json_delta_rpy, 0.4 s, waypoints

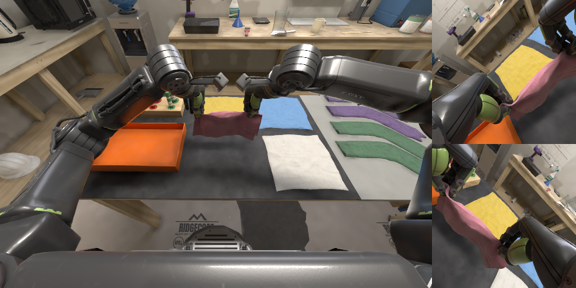R 484 -116 168, 0 2 -100, 97 24 0, 0, tips 17 42 122, 22 55 125, 4 53 125, -12 49 122, -28 77 109. L 489 58 168, 2 -1 -100, -98 18 -2, 0, tips 15 -35 124, 24 -45 124, 4 -45 125, -12 -47 122, -27 -49 109. Base. Head 0 52. Camera 98 -1 494, 61 0 -79, 0 -100 0

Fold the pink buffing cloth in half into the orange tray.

{"right": {"position": {"x": 6.7, "y": 13.4, "z": 1.2}, "rotation": {"roll": -0.2, "pitch": 0.1, "yaw": 1.3}, "thumb": {"thumb_x": -0.2, "thumb_y": 13.5, "thumb_z": -5.3}, "index": {"index_x": -1.2, "index_y": -12.1, "index_z": -5.0}, "middle": {"middle_x": 0.4, "middle_y": -4.5, "middle_z": -2.1}, "ring": {"ring_x": 0.0, "ring_y": -0.1, "ring_z": 0.0}, "little": {"little_x": 0.1, "little_y": -0.5, "little_z": 0.0}}, "left": {"position": {"x": 6.7, "y": 13.5, "z": 1.5}, "thumb": {"thumb_x": 2.1, "thumb_y": -18.8, "thumb_z": -7.2}, "index": {"index_x": -4.6, "index_y": 8.7, "index_z": -4.4}, "middle": {"middle_x": 0.9, "middle_y": 4.9, "middle_z": -2.7}, "ring": {"ring_x": 0.0, "ring_y": 0.1, "ring_z": 0.0}, "little": {"little_x": -0.3, "little_y": -0.3, "little_z": 0.0}}, "base": {"forward": 0.1, "left": 0.0, "turn_left": 0.0}, "head": {"pan": 0.1, "tilt": 0.0}}
